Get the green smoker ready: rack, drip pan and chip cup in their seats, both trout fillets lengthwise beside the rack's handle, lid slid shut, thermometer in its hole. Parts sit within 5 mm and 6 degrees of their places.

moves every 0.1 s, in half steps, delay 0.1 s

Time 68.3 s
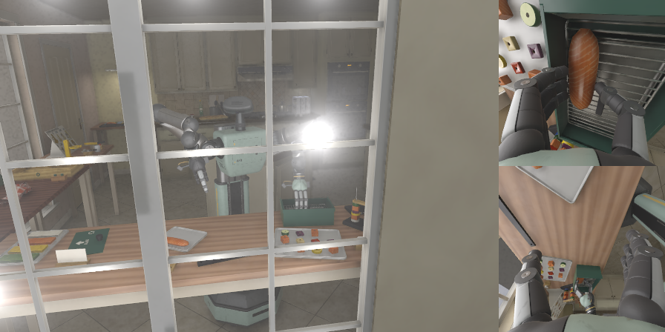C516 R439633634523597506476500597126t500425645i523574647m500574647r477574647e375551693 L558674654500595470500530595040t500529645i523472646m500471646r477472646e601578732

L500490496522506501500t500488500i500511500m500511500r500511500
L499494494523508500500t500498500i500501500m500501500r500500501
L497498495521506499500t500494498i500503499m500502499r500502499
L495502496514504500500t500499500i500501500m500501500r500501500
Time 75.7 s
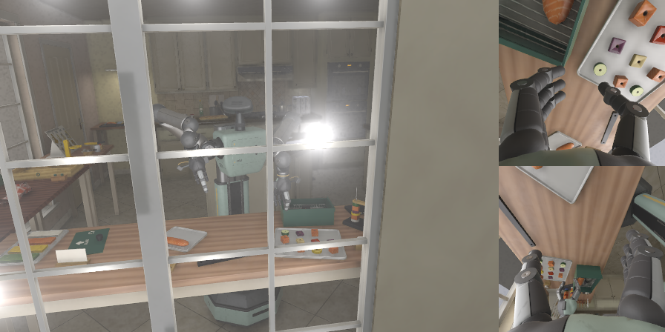C516 R439633633523597506476500597126t500425645i523574647m500574647r477574647e375551693 L533662632500600501530501405052t500536645i523466647m500466647r477466647e553568706

hold
hold
hold
B501498494
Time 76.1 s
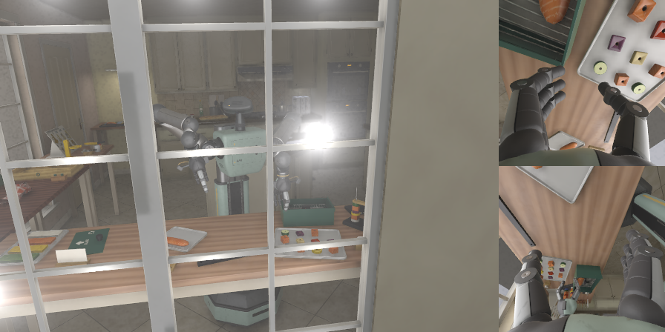C516 R439633634523597506476500597126t500425645i523574647m500574647r477574647e376551693 L533662632500600500528500404052t500536645i523466647m500466647r477466647e554568706

B503495483
B506491470
B508487459
B509483449
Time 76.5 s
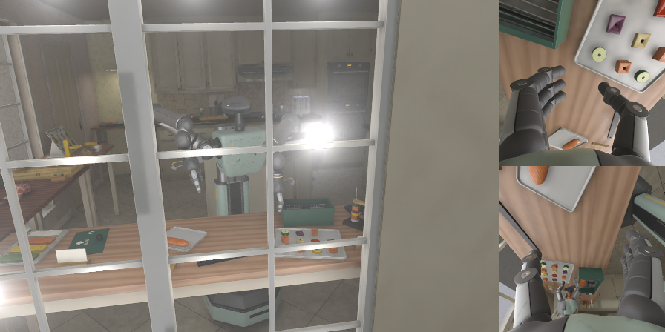C516 R429632634523597504482500598126t500425645i523574647m500574647r477574647e371551696 L523662626500600500522500403052t500536645i523466647m500466647r477466647e549569700

B511480440
B512478434
B512477429
L503498505500500500500 B513476424
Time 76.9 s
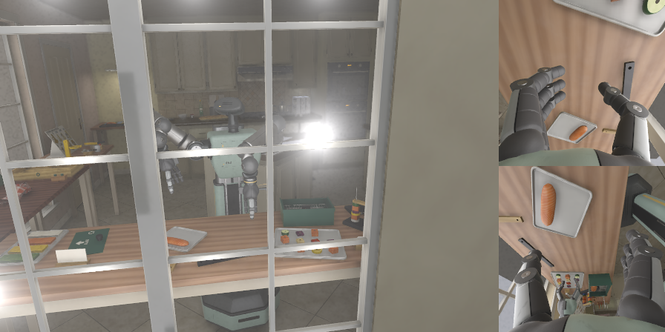C516 R398633636524597500501500600126t500425645i523574647m500574647r477574647e354551707 L489662611500600500504500400052t500536645i523466647m500466647r477466647e530569680

B513476423
B513475424
B512476428
B512478433
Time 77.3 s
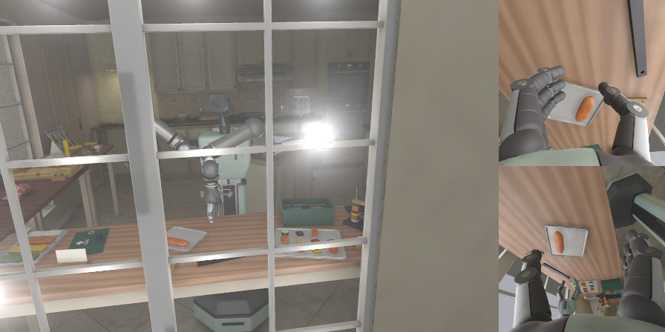C516 R363633647524597494524500597126t500425645i523574647m500574647r477574647e336551727 L445662602500600501480501402052t500536645i523466647m500466647r477466647e501568660

B510481440
B509484449
B507488460
B505491470
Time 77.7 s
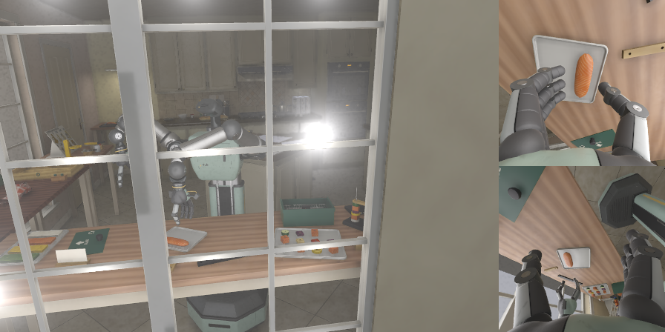C516 R338633661522597490541500591126t500425645i523574647m500574647r477574647e325551746 L411662603500600500464501407052t500536645i523466647m500466647r477466647e475568649

B503494482
hold
hold
hold
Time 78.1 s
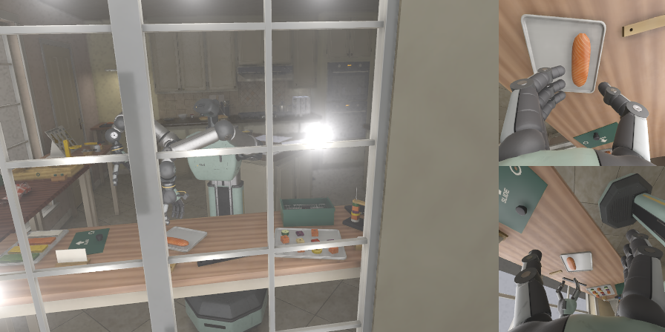C516 R332633666522597489545500589126t500425645i523574647m500574647r477574647e322551752 L403662604500600500459500409052t500536645i523466647m500466647r477466647e466568646

hold
L499498503
hold
hold
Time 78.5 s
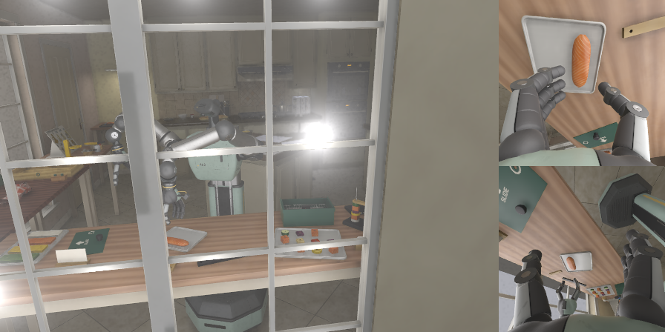C516 R332633666522597490545500590126t500425645i523574647m500574647r477574647e323551752 L403662604500600500460500409052t500536645i523466647m500466647r477466647e466569646

hold
hold
L504514502
L502532503
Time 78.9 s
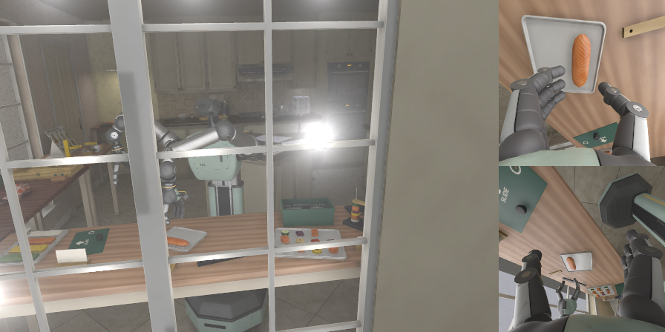C516 R333633666522597490545500590126t500425645i523574647m500574647r477574647e323551752 L403662604500600500460500409052t500536645i523466647m500466647r477466647e466569646

L503552505
L504566507
L503572505
L503570505e496552479
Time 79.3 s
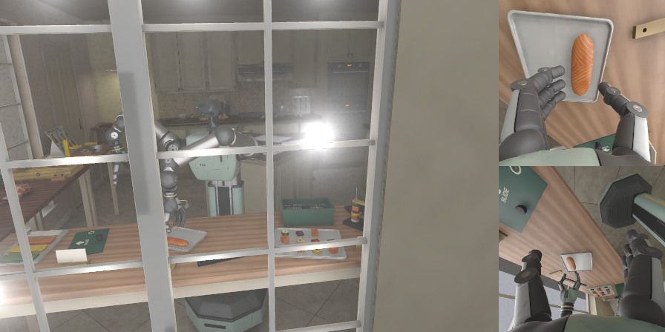C516 R332633666522597490545500590126t500425645i523574647m500574647r477574647e323551752 L403675605500600501460501409052t500536645i523466647m500466647r477466647e466574643

L505562504e493552481
L504552502e494542487
L504540502e495532492
L502528503e494526494
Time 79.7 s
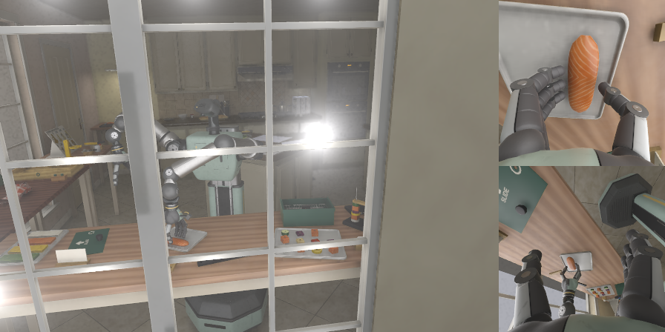C516 R332633665522597489545500590126t500425645i523574647m500574647r477574647e323551752 L403688605500600501460501409052t500536645i523466647m500466647r477466647e466584639

L501512502e493518497
L503502501e494510499
hold
hold
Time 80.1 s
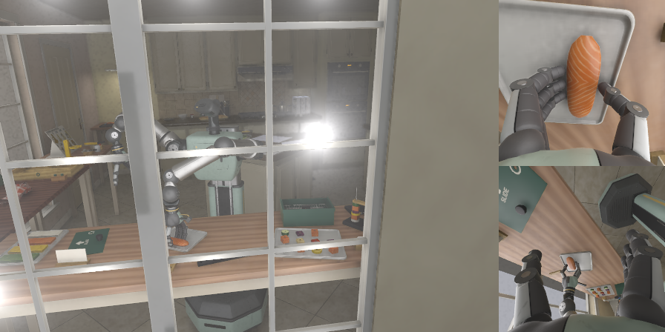C516 R332633666522597489545500590126t500425645i523574647m500574647r477574647e322551752 L403690605500600501460501409052t500535645i523466647m500466647r477466647e465587638

L503504501t500497500i500504500m500504500r500503500
L504506502t500493500i500507500m500507500r500507500
Lt500490500i500510500m500510500r500510500
L505508504t500496500i500502500m500502500r500502500
L503508505t500493498i500502499m500502499r500501499
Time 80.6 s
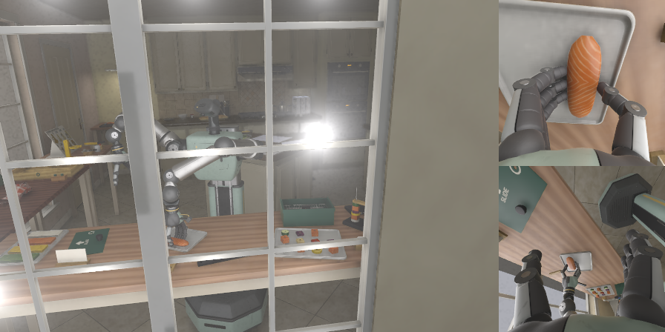C516 R333633666522597489545500590126t500425645i523574647m500574647r477574647e322551752 L403690605500600500460500408045t500533645i523470647m500470647r477470647e466587638

L503508505t500489497i500503499m500503499r500502499
L504508507500500500500m500504499
L505506508t500489498i500505500m500506500r500505500
L505506508i500505500m500505500
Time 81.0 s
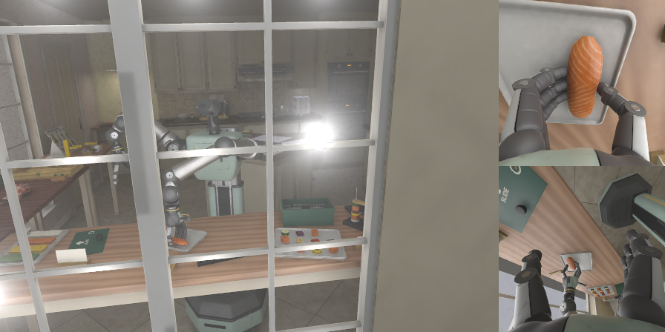C516 R332633666522597489545500590126t500425645i523574647m500574647r477574647e322551752 L404691605500600500460500408040t500529644i523471646m500471646r477471646e466587638

L504506507t500492499i500506500m500506500r500505500
Lt500493499i500506499m500506499r500506499
Li500506499m500506499
Lt500494499i500506499m500506499r500506499
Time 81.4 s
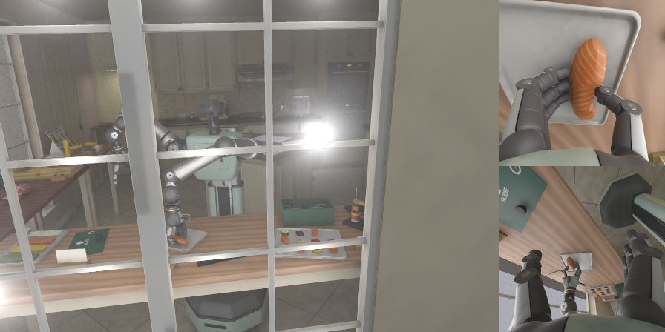C516 R333633666522597489545500590126t500425645i523574647m500574647r477574647e322551752 L404691606500600501460501408030t500523643i523475646m500475646r477475646e466587638

hold
Lt500495499i500504500m500505500r500505500
Lm500504500
L504502502t500498500i500502500m500502500r500502500
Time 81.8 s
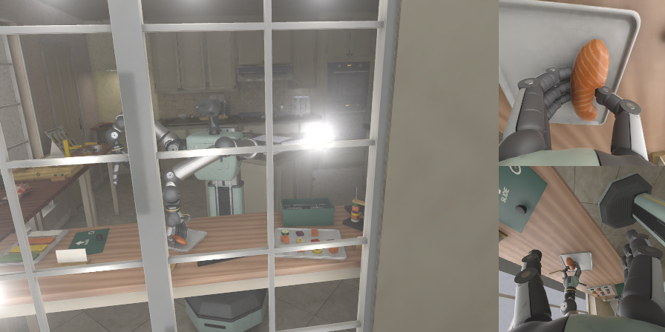C516 R332633666522597489545500590126t500425645i523574647m500574647r477574647e322551752 L404691606500600500460500408025t500521643i523478645m500478645r477478645e467587638

L503490501503500508500t500500501i500501501m500501501r500501501
L504472500506500517500t500504502i500498501m500498501r500498501
L507448500509500525500
L511430503510500527500
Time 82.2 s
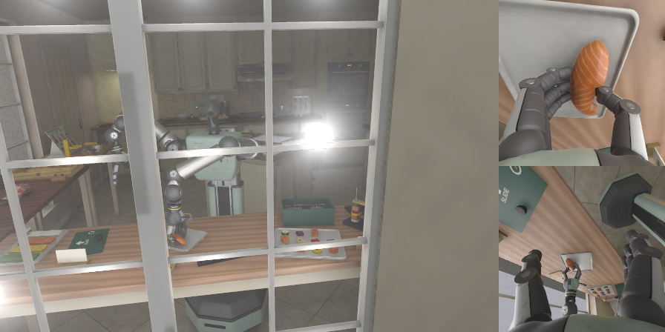C516 R332633665522597490545500590126t500425645i523574647m500574647r477574647e323551752 L404687606492600504460500408029t500523645i523477647m500477647r477477647e472586636

L522420505507502519500
L537418510504504507500
L558432513504510500500
L577450513505516497500
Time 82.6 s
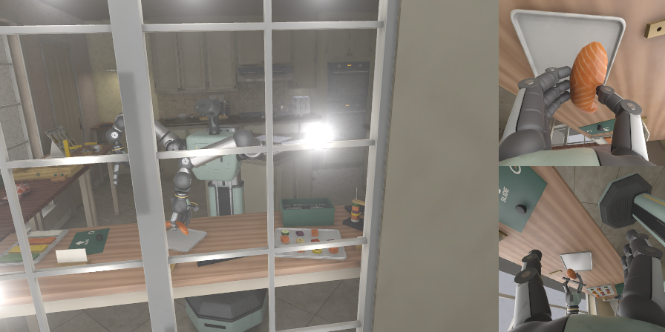C516 R333633666522597489545500590126t500425645i523574647m500574647r477574647e322551752 L410670607481598509457500409033t500526645i523476647m500476647r477475647e488578635

L589462515505518497500
L593466517504518500500
L592468518504518500500e564468519
L590468519505516497500
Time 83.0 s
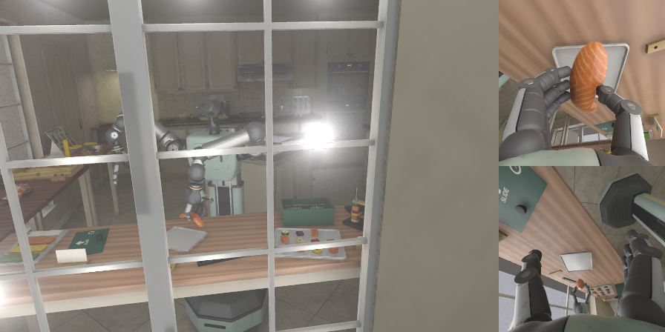C516 R333633665522597490545500590126t500425645i523574647m500574647r477574647e322551752 L429662610484598514446503416033t500526645i523476647m500476647r477475647e503570637

L582472517505514497500
L571476515503514498500
L556480510502510499500
L539486509501506497500
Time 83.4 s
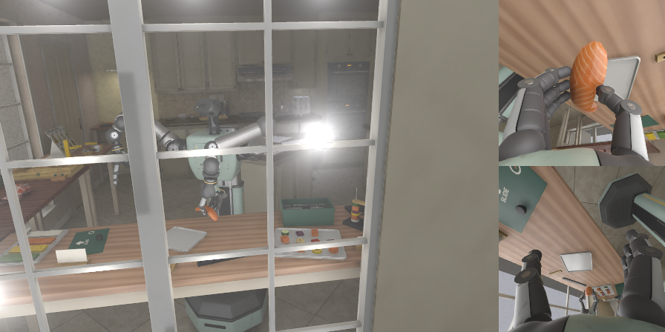C516 R332633666522597489545500590126t500425645i523574647m500574647r477574647e322551752 L446656613487598518437506423033t500526645i523476647m500476647r477475647e516564642

L520492506501504497500
hold
hold
hold
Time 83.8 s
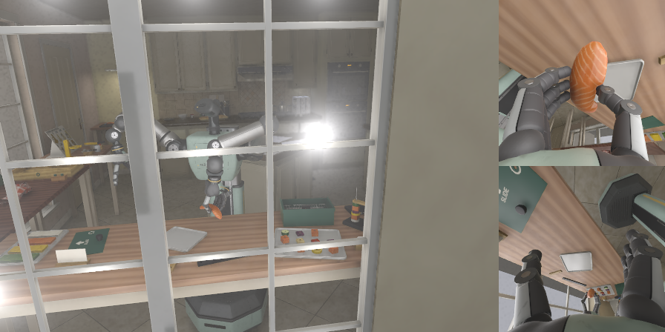C516 R332633666522597489545500590126t500425645i523574647m500574647r477574647e322551752 L449655614489598519435507424033t500526645i523476647m500476647r477475647e519563644

hold
B499501503
B498505511
B495511523
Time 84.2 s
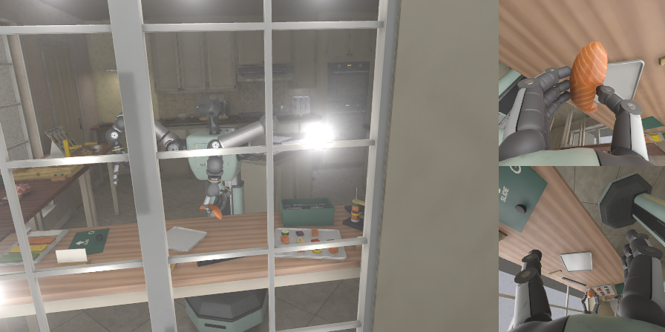C516 R333633665522597490544500590126t500425645i523574647m500574647r477574647e323551752 L450655614489598519436507424033t500526645i523476647m500476647r477475647e519563644

B493516535
B490520545
B488524554
B486528562
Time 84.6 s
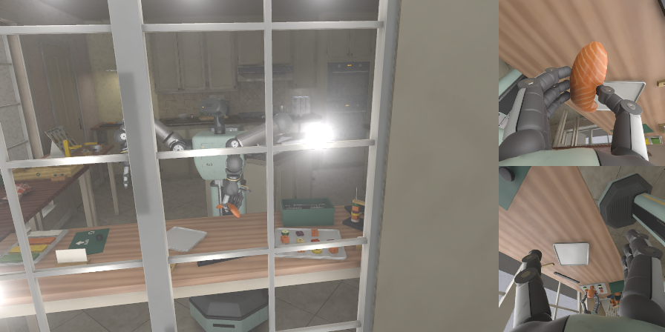C516 R352633654523597492533500594126t500425645i523574647m500574647r477574647e329551741 L474656617487598517445507417033t500526645i523476647m500476647r477475647e536563654

B485531569
B484532573
B483533577
B483533576
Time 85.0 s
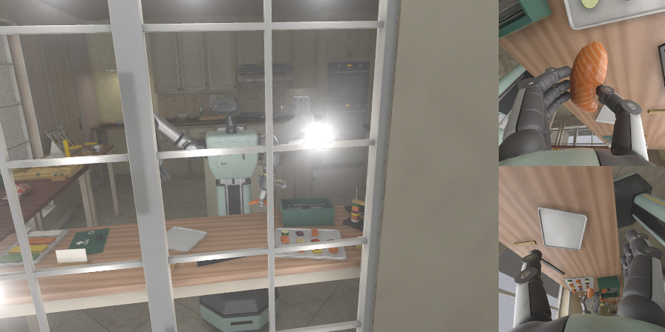C516 R388633640524597497512500599126t500425645i523574647m500574647r477574647e347551721 L515655630483598514464507407033t500526645i523476647m500476647r477475647e567563678

B483533575
B484531571
B485528565
B487526558
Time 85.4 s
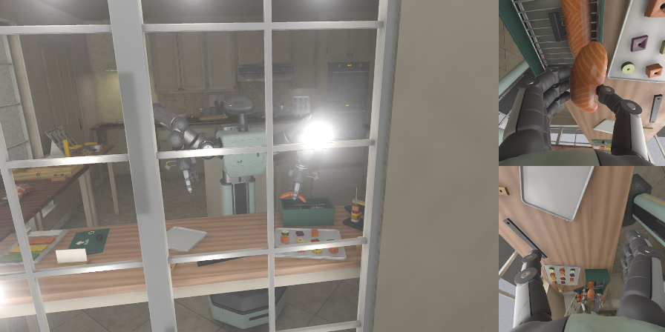C516 R428633635524597503490500599126t500425645i523574647m500574647r477574647e370551704 L554655654480598510486507401033t500526645i523476647m500476647r477475647e594563712

B489522548
B492517539
B494512529
B497507516
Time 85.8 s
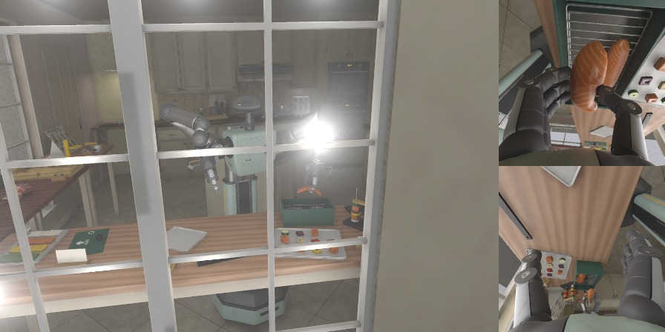C516 R453632636523597506476500597126t500425645i523574647m500574647r477574647e388551695 L576655672479598507500507400033t500526645i523476647m500476647r477475647e608563738

hold
hold
L494512499508502495500 B500500500
L498528501515504490500
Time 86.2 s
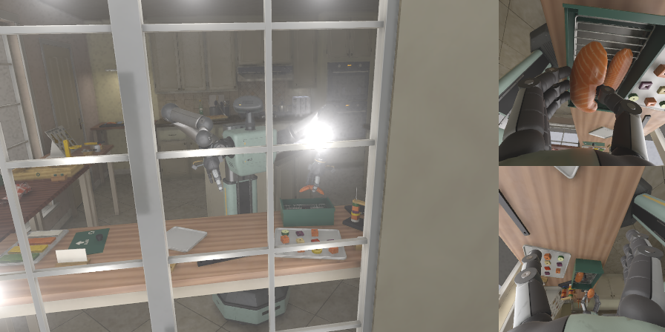C516 R456633636523597506474500597126t500425645i523574647m500574647r477574647e391551694 L578656674480598508502508400033t500526645i523476647m500476647r477475647e610563743

L498542501522506486500
L497552499524506482500
L496558498524504482500
L499556498521502484500
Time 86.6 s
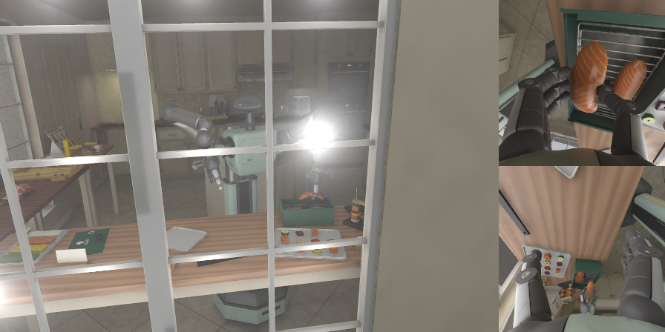C516 R456633636523597506474500597126t500425645i523574647m500574647r477574647e391551694 L578666674492597525500525403033t500526645i523476647m500476647r477475647e600565729

L500542500513500487500
L499528503508500490500
L500514504
hold
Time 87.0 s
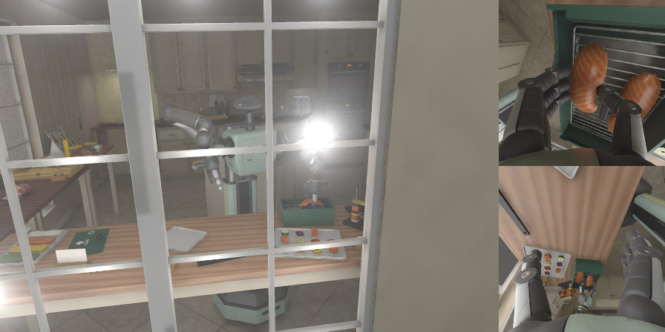C516 R456633636523597506474500597126t500425645i523574647m500574647r477574647e391551694 L577675674500594534502534406033t500526645i523476647m500476647r477475647e590571718

hold
hold
Lt500499500r500501500
Lt500501500i500501500m500501500r500501500
Li500499500m500499500r500499500
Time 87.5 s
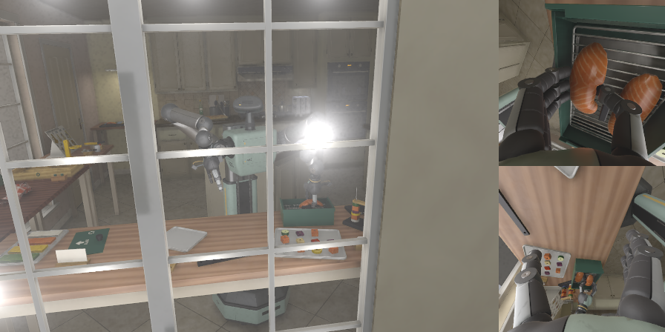C516 R456633636523597506474500597126t500425645i523574647m500574647r477574647e391551694 L577675674500594534502534406033t500527645i523476647m500476647r477475647e590571717

Lr500499500
Lt500500499i500498500m500498500r500498500
Lt500500499i500498500
Lt500502500i500497500m500497500r500497500
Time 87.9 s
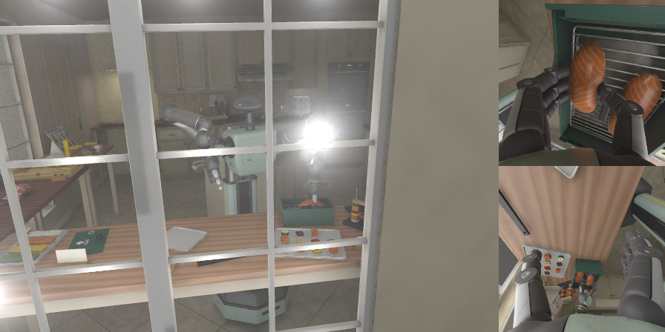C516 R456633636523597506474500597126t500425645i523574647m500574647r477574647e391551694 L577675674500594534502534406039t500530646i523474647m500473647r477473647e590571717

Lt500501500i500497500
Lm500498500
Lm500499499r500499499
hold
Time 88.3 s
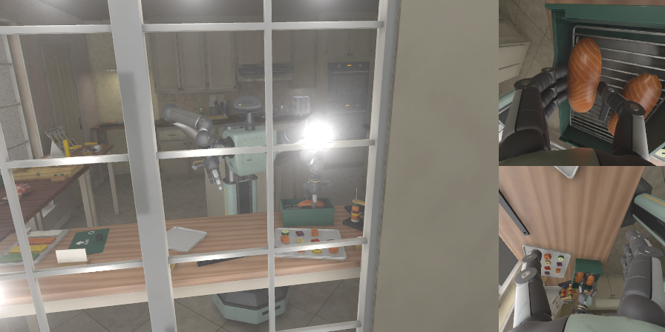C516 R456633636523597506474500597126t500425645i523574647m500574647r477574647e391551694 L577675674500594534502534406045t500533646i523471647m500470647r477470647e590571717

Lt500498499i500500499
Lt500497499i500501499m500501500r500501500
Lt500493498i500504499m500503500r500503500
hold
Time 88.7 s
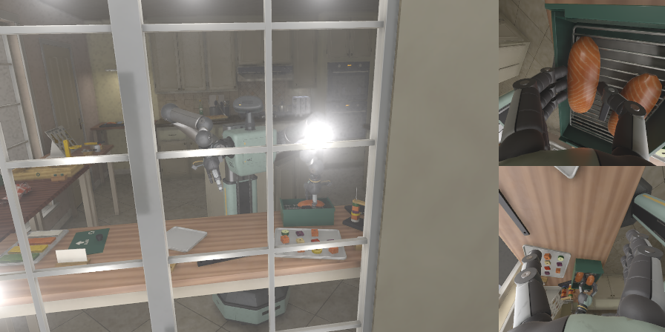C516 R456633636523597506474500597126t500425645i523574647m500574647r477574647e391551694 L577675674500594534502534406046t500533645i523470646m500470646r477470646e590571717

L501500506m500504500
hold
L502500503t500494499r500503500
Lt500493499i500503500m500503499r500504499
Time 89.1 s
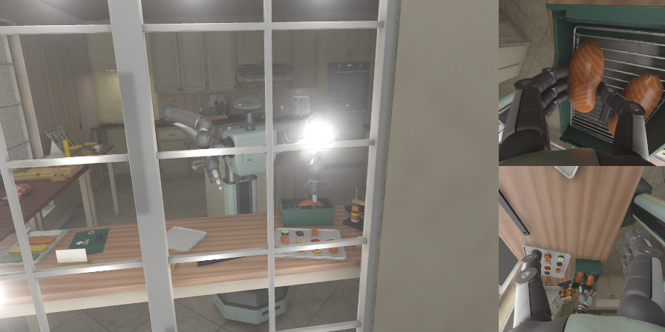C516 R456633636523597506474500597126t500425645i523574647m500574647r477574647e391551694 L577675674500594534502534406040t500530644i523472646m500472647r477471647e590571717

Lt500493499i500504500m500504499r500505499
Lt500496500i500502500m500502500r500503500
L499498498500502500500t500500499i500500499m500500501r500500501
L496500493t500503500i500498500m500498500r500498500
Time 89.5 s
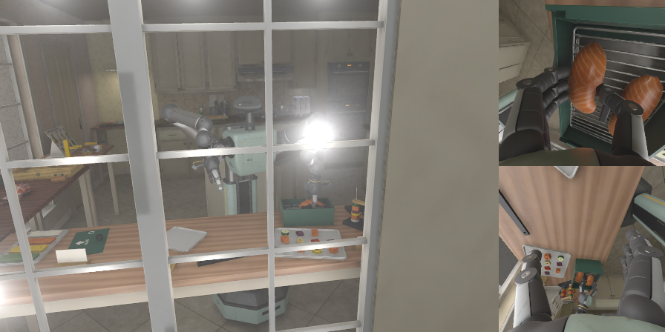C516 R456633636523597506474500597126t500425645i523574647m500574647r477574647e391551694 L578675674500594534502534406036t500527645i523474646m500473646r477473647e590571717

L496502493500502500500t500503500i500498500m500498500r500498500
L500500496t500502500i500498500m500498500r500498500
Lt500501500i500498500r500498500
Lt500503500i500497500m500497500r500497500
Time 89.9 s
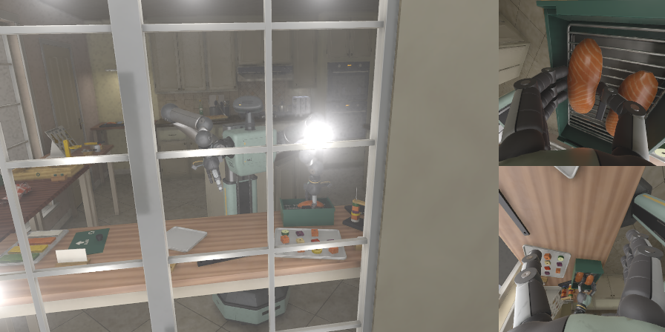C516 R456633636523597506474500597126t500425645i523574647m500574647r477574647e391551694 L577676672500594534500534406044t500531645i523471646m500470647r477470647e588572716

Li500497500
hold
Lt500502500i500499500
Lt500502500
Lt500500501i500502500m500502499r500503499
L500496504496500500500t500496501i500505500m500506500r500506500
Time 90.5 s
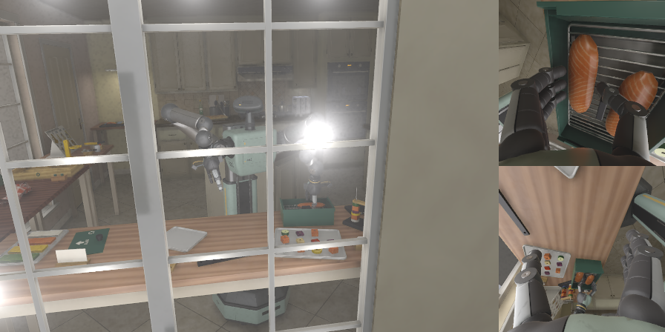C516 R456633636523597506474500597126t500425645i523574647m500574647r477574647e391551694 L577676672500594534500534406048t500533644i523468646m500468647r477467647e588572716

L500490504491500501500t500492501i500508500m500509500r500509500
L500486504488500500500t500489500i500511500m500511500r500511500
L498486504486502500500t500487500i500512500m500512500r500512500
L497490507481500500500t500497499i500501500m500501500r500502500
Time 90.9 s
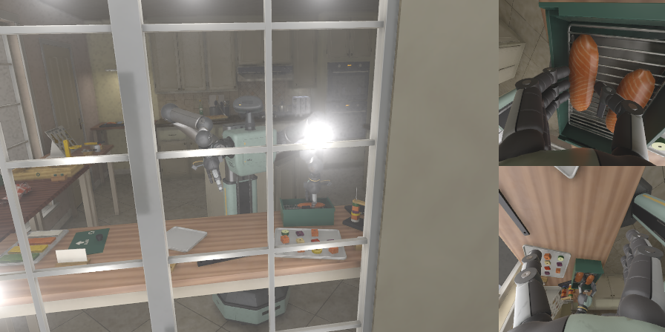C516 R456633636523597507474500597126t500425645i523574647m500574647r477574647e391551694 L577674672500596529500529404034t500527645i523475647m500475647r477475647e591570719

L495494508478500499500t500492498i500503499m500504499r500504499
L496496509477500500500t500498500i500502500m500502500r500502500
L496498509477500500500t500499500i500501500m500501500r500501500
L497502507486500500500t500495498i500503499m500503499r500503499
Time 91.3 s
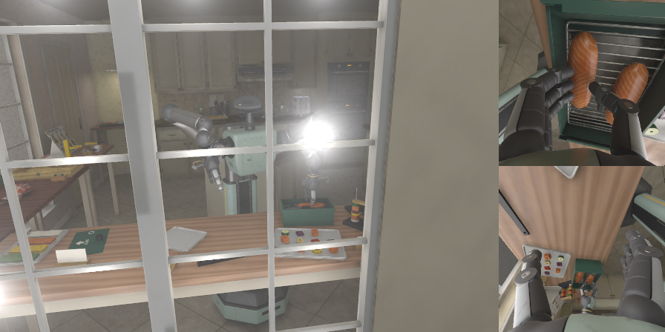C516 R456633636523597506474500597126t500425645i523574647m500574647r477574647e391551694 L576673673500599514500514401021t500519644i523480646m500481646r477481646e600567727

L498508504496500500500t500498500i500502500m500502500r500502500
L498510504498500501500i500501500m500501500r500501500
L499510503t500495499i500502500m500503500r500503500
L502506503t500501501i500501500m500501500r500501500
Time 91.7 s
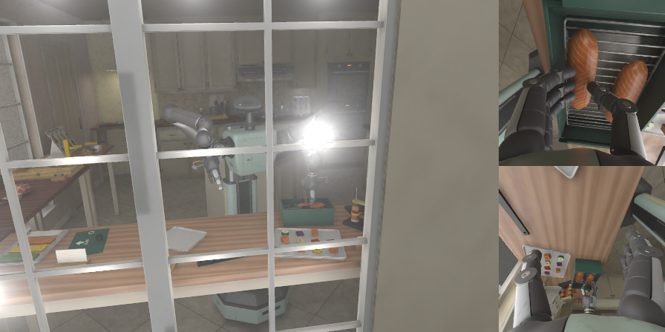C516 R456633636523597507474500597126t500425645i523574647m500574647r477574647e391551694 L575674673500600507500507400016t500517644i523482646m500483646r477483646e604568730

L499504503t500499500r500501500
L486504504t500497499i500502500m500502500r500501500
L469504503500498500500
L462504503e483498485
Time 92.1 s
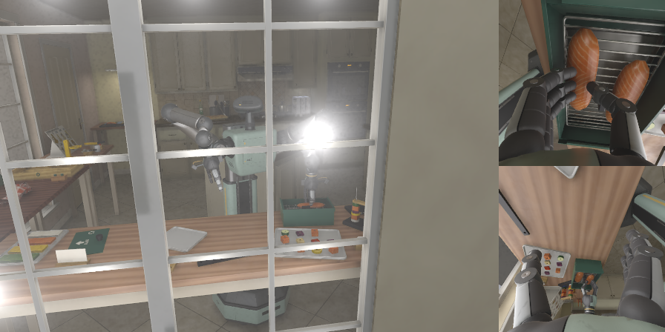C516 R456633636523597506474500597126t500425645i523574647m500574647r477574647e391551694 L574675673500600507500507400015t500517644i523483646m500484646r477484646e603568730

L463504505500496500500
L477504505
hold
hold
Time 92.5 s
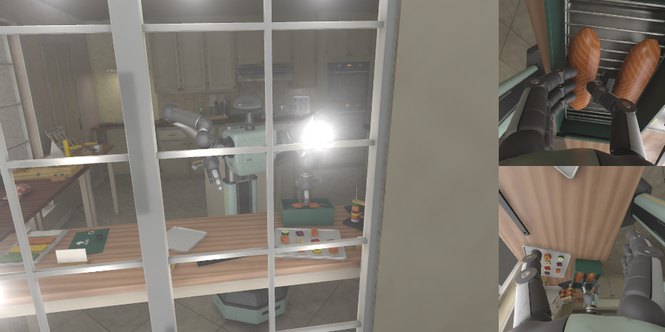C516 R456633636523597506474500597126t500425645i523574647m500574647r477574647e391551694 L567675673500600507503507400015t500516644i523484646m500484646r477484646e601568727

L500504504
hold
hold
L499490503
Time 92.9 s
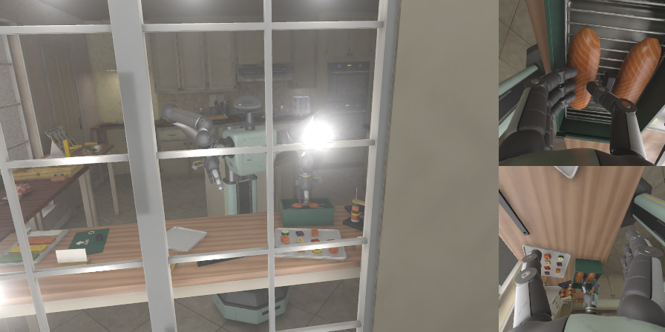C516 R456633636523597506474500597126t500425645i523574647m500574647r477574647e391551694 L567675673500600507503507400015t500516644i523484646m500484646r477485646e601568727

L500474500
L502456492493500500500t500503501m500499500r500499500
L503444486488500500500i500500501
L508440479491502501500
